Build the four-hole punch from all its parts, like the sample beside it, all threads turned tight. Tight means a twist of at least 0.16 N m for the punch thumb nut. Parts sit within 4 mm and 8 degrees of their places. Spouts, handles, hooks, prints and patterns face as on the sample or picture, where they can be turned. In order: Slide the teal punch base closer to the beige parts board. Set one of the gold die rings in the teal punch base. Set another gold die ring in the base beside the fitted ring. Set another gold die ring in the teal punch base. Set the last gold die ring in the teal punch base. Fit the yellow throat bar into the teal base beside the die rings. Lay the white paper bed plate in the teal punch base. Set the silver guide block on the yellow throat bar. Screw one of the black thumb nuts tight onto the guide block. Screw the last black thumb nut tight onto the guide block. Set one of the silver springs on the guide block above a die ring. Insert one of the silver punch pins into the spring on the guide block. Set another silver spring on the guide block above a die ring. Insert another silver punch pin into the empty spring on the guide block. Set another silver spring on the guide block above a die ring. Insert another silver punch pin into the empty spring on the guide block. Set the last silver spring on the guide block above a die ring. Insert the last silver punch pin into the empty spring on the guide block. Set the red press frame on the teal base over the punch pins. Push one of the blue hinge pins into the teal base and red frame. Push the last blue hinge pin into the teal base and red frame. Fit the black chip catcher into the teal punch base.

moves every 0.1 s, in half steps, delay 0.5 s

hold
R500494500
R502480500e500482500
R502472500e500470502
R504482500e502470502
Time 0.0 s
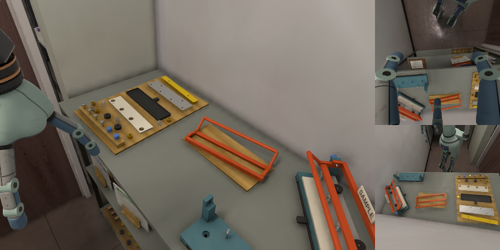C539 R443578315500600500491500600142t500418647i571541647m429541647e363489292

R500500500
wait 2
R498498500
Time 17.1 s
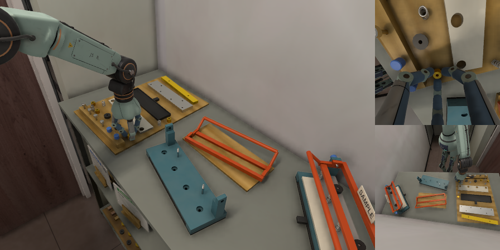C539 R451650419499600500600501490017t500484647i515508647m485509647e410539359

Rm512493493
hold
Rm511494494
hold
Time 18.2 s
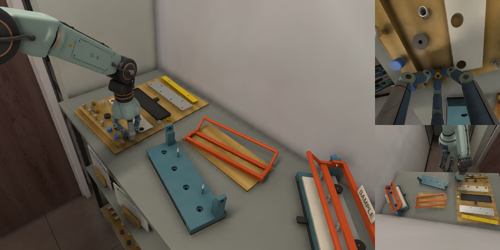C539 R451650419499600500600501490011t500487646i513507646m488507646e410540359

R539464450502502498500m512495494
R551466432
R561470424500502500500
R566476417
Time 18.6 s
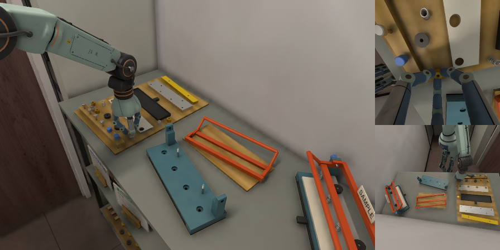C539 R451647418499600500600500491011t500487646i513507646m488507646e409538358

R568482413500502500500
R567488411
R568494415500502498500
R568498415500504498500
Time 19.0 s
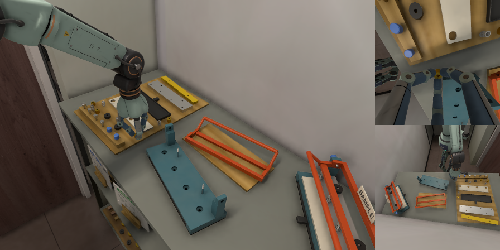C539 R461639406500600501599500490011t500487646i513507646m488507646e412530350

R568500413
R568500413498502500500
R568502413500502500500
R567502411500502498500
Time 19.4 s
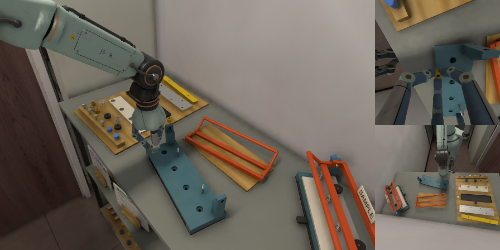C539 R475636387500600501599500488011t500487646i513507646m488507646e418526340

R564504417500504498500
R559508424
R548512439
R536510454
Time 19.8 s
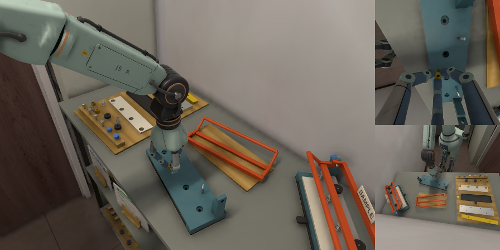C539 R490636367500600501599500486011t500487646i513507646m488507646e425527330

R523508472
R511504487
R504502496500502498500
hold
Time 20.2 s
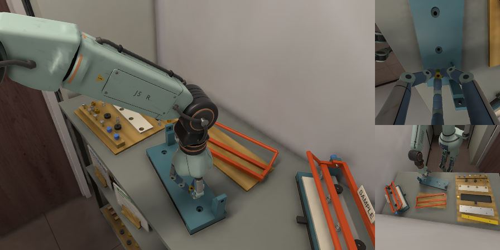C539 R504637350501600502599499484011t500487646i513507646m488507646e432531321

hold
hold
hold
R500506502
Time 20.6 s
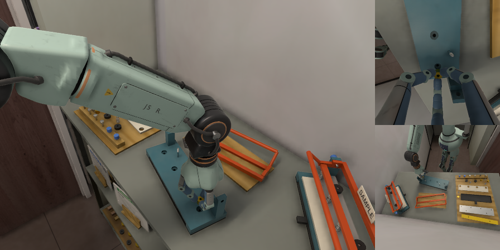C539 R508639344501600502599499484011t500487646i513507646m488507646e435534318

R500514502500500502500
R500526500t500508496i487493492m511495494
R500534500500498502500
R500530500
R500520500
R500510500
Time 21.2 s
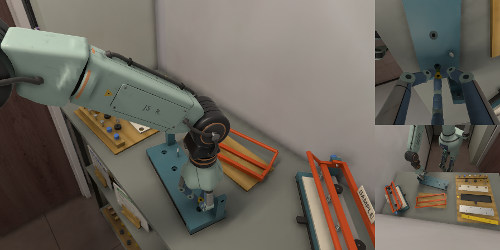C539 R508640344502600502599499483011t500487646i513507646m488507646e435534318

R500504500
hold
hold
hold
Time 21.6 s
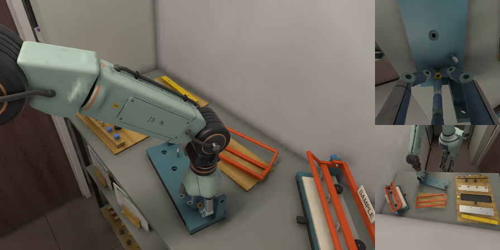C539 R508646344500600502599500484011t500487646i513507646m488507646e437538318

Rt500504498i493496496m506498497
Rt500501500i499500500m501500500
Rt500498500i502501500m498501500
Rt500496500i503502500m496502500
Rt500495500i503502500
hold
Rt500497500
Rt500498500m499500500
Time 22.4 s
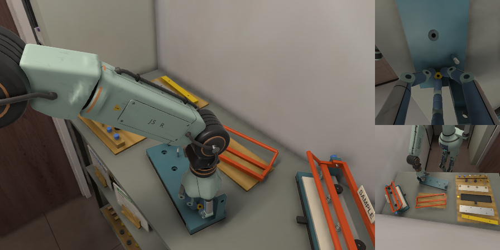C539 R508647344500600502599500484013t500487646i514508647m487508646e437539319

Rm499500500
Rt500499500i501500500
hold
hold
hold
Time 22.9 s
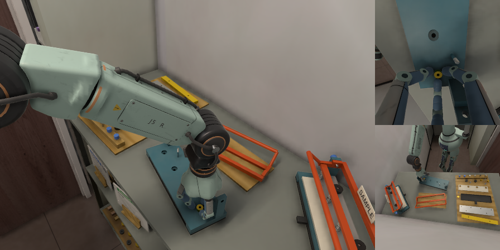C539 R508647344500600502599500484023t500481646i517510647m484510646e437539319

R500496500
R500484500
R500472500
R500456500
R500440500
R500426500
R500422500
R500432500
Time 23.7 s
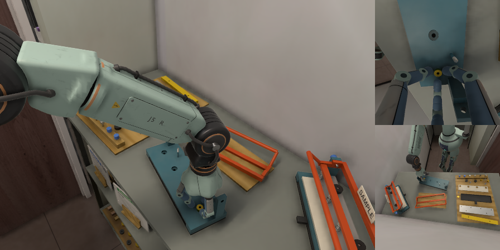C539 R508644344500600502599500484024t500480646i518510647m483510646e437538318

R500450500
R500472500
R500486500
R500496500
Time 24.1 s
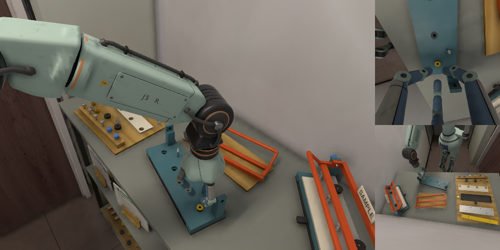C539 R509631344501600502599500484024t500480646i518510647m483510646e434532317

hold
hold
B500501501
B501503503
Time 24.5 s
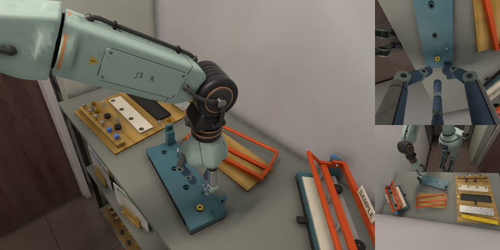C539 R509621344501600502599500484024t500480646i518510647m483510646e431527316

B503507507
B505511511
B506515515
B507518518
B507521521
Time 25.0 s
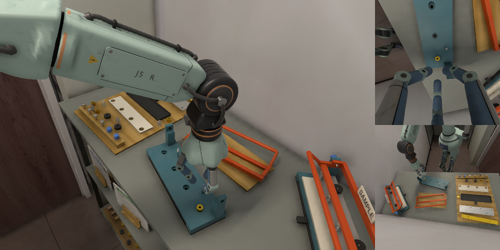C539 R509621345500600502599500484024t500480646i518510647m483510646e431527317

B508524524
B510527527
B511530529
B512532531
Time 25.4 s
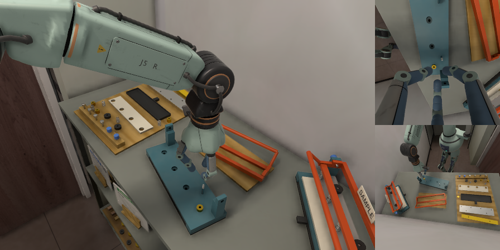C539 R508621356500600502599500488024t500480646i518510647m483510646e432527323

B512533533
B512535535
B513537536
B514538537
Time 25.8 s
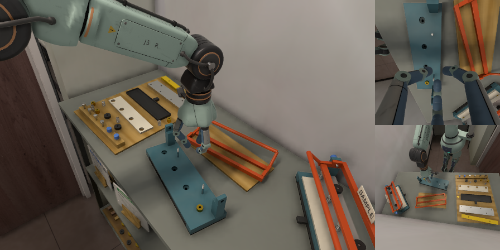C539 R505621379500600502600500496024t500480646i518510647m483510646e432527339

B514538538
B513538538
B513538538
B513538538
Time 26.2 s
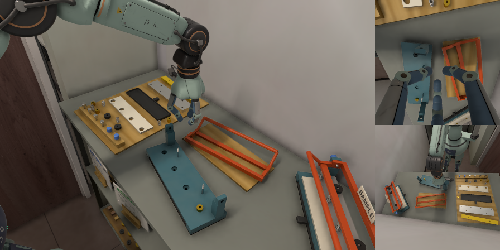C539 R499621409500600502600500506024t500480646i518510647m483510646e430527362

B514538538
B513537536
B513535534
B512532532
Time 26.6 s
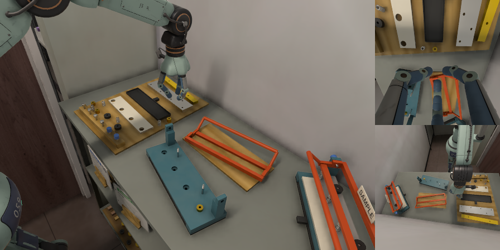C539 R489621442500600502598500518024t500480646i518510647m483510646e426527387

B511530530
B510527527
B509525525
B508522522
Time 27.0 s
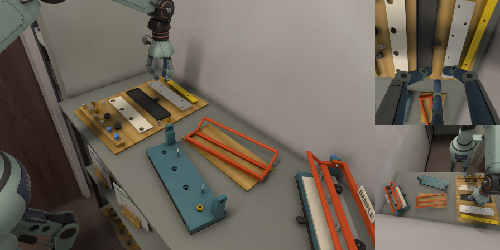C539 R475621473500600502596500529024t500480646i518510647m483510646e418527411

B507518518
B505515515
B504512512
B503508508
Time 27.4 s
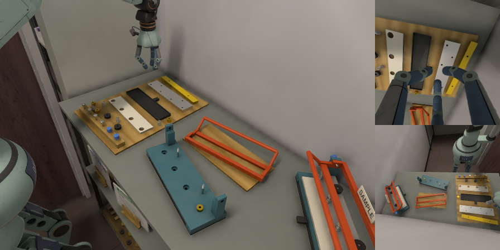C539 R461621496500600502593500537024t500480646i518510647m483510646e410527430

B502504504
hold
hold
hold
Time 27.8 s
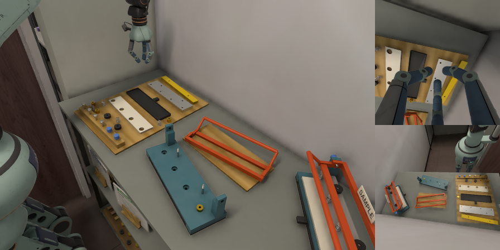C539 R452621509499600502591500542024t500480646i518510647m483510646e404527441

hold
hold
R502502496t500498500i502501500m498501500
R505504489
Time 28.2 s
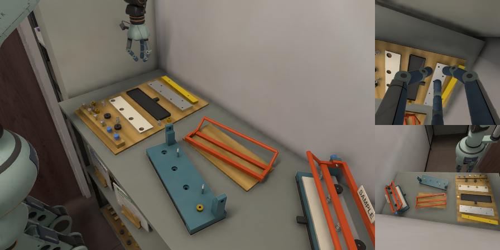C539 R450621512499600502590500543024t500480646i518510647m483510646e403527445

R512508477500502500500t500498500
R518514460500506500500i501501500
R530520441500508500500
R537524426498508500500
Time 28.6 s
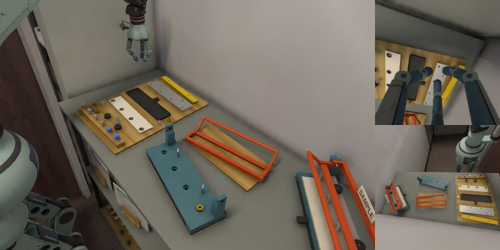C539 R450621512499600502590500543024t500480646i518510647m483510646e403527444

R542530415498508500500
R542530415500508500500
R544530413500510500500
R543530411498510500500
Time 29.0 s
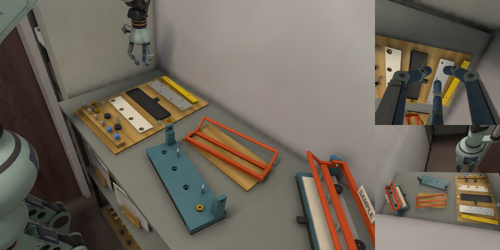C539 R454623505499600502591500541028t500478646i520511647m481511646e404525442

R542530413498510500500
R542530413498510498500
R543530411498510498500
R544530413498510500500
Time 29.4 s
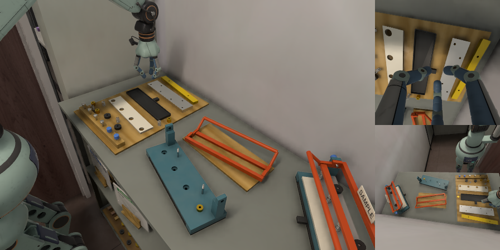C539 R463630486499600502594500535028t500478646i520511647m481511646e409522434

R542530415498510500500
R538528422498508500500
R532524434500506498500
R523516451500506498500
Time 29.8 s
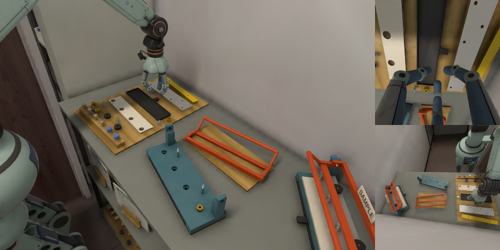C539 R472636467500600501596500527028t500478646i520511647m481511646e415521427

R513508471
R507504487
hold
hold
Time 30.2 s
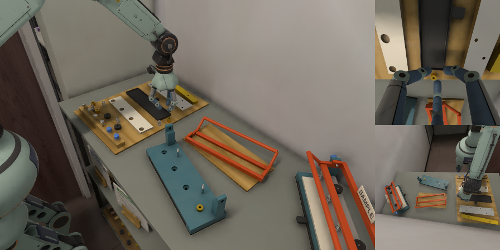C539 R481643449499600500598501521028t500478646i520511647m481511646e421523419

R500500500
hold
hold
R500504500
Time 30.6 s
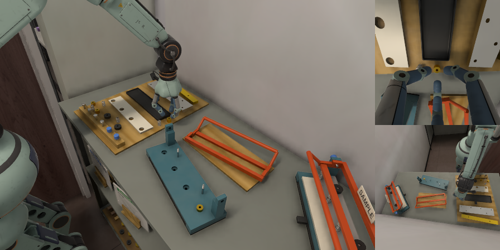C539 R484644443500600500598500519028t500478646i520511647m481511646e424524416

R500508500
R500514498
R498518498
R498520500
R500518500500502500500
R502512500
R500508500
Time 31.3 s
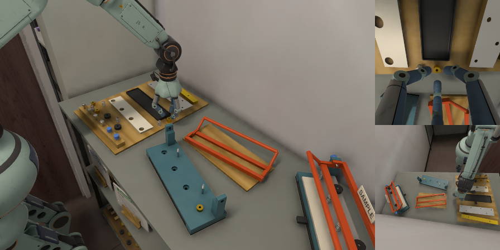C539 R484645443500600500598500519028t500478646i520511647m481511646e424524416

hold
hold
Rt500505500i495497500m504498500
hold
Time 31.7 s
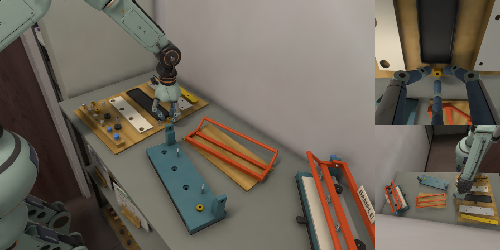C539 R483649443500600500598500518028t500478646i520511647m481511646e425527417

hold
Rt500505500i495497499m504498500
Ri495497500m504498500
Rt500505500m504498500
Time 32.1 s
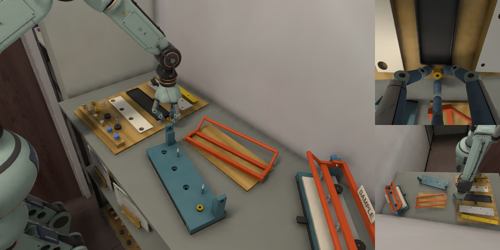C539 R483650443500600500598500518028t500478646i520511647m481511646e426527417

Rt500501500i499500500m500499500
Rt500504498i495497497m504497497
Rt500507496i491495494m509494495
Rt500510495i488493492m513493493
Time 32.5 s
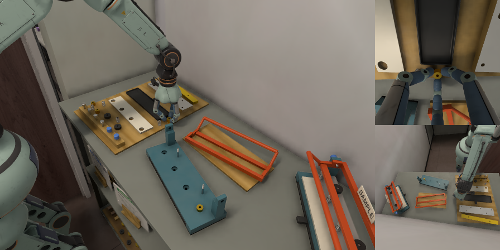C539 R483650443500600500598500518016t500484646i514508647m486509646e426527417

Ri489493493
hold
hold
R500498500i490494495
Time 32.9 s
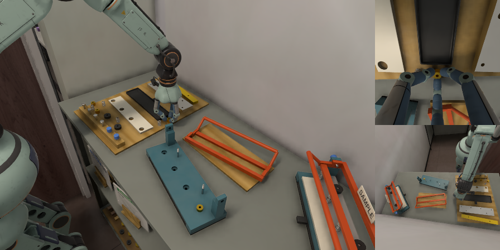C539 R483650443500600500598500518013t500486647i512507647m486508646e426527417

R500496500
R500486498
R501476494
R504460483
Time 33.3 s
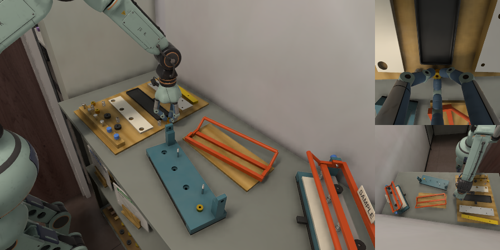C539 R483650443500600500598500518011t500486646i511506646m487507646e426527417

R507448471
R509438453
R512432437498502502500
R514428424
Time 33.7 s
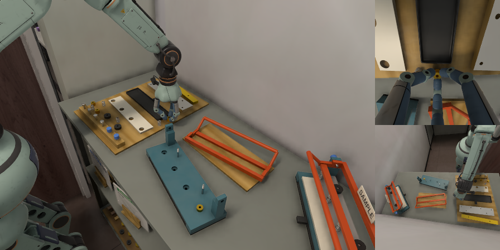C539 R483648443500600500598500518011t500486646i512507646m487507646e425526417

R516434418500502500500
R517444412500504500500
R519460406
R520478401498502500500
